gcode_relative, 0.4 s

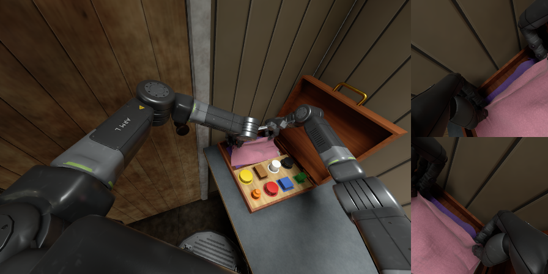R 631 -121 881, -9 1 -100, 70 71 -6, 0, tips 14 34 123, 19 46 124, 4 45 124, -13 47 121, -28 49 109. L 540 15 882, -2 -9 -100, -88 -46 6, 0, tips 15 -32 124, 21 -45 124, 3 -46 125, -13 -47 121, -28 -49 110. Base. Head 18 48. Camera 74 24 1433, 62 21 -75, 31 -95 0

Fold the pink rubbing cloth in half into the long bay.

T1 G91 G1 X11.5 Y8.4 Z-8.9 A0.0 B0.1 C0.0 S0.0
T2 G91 G1 X3.1 Y3.3 Z-10.0 A-0.1 B0.3 C0.0 S0.0
